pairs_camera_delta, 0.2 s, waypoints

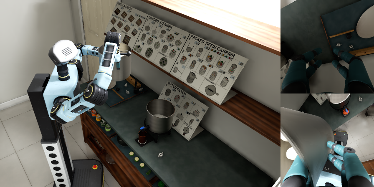R -148 -155 1319, -5 57 82, 6 82 -57, 0, tips 19 -7 130, 19 6 130, -19 7 131, -19 -6 130. L -186 -136 1828, 18 72 67, -35 -59 73, 26, tips 19 22 131, 19 -21 131, -19 -22 131, -19 21 131. Base. Camera 1317, 5 -78 -62

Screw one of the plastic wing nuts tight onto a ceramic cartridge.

R: position x=+0 y=-3 z=-3 rotation rx=+2.2 ry=+0.0 rz=+0.2 thumb thumb_x=+0 thumb_y=+25 thumb_z=-17 index index_x=+0 index_y=-39 index_z=-33 middle middle_x=+0 middle_y=-40 middle_z=-36 ring ring_x=+0 ring_y=+40 ring_z=-35 | L: position x=-17 y=+0 z=+71 rotation rx=-0.6 ry=-12.3 rz=-6.2 grip=-16 thumb thumb_x=+0 thumb_y=-5 thumb_z=-2 index index_x=+0 index_y=+8 index_z=-3 middle middle_x=+0 middle_y=+8 middle_z=-3 ring ring_x=+0 ring_y=-8 ring_z=-3 | base forward=+0 left=+0 turn_left=+0.0
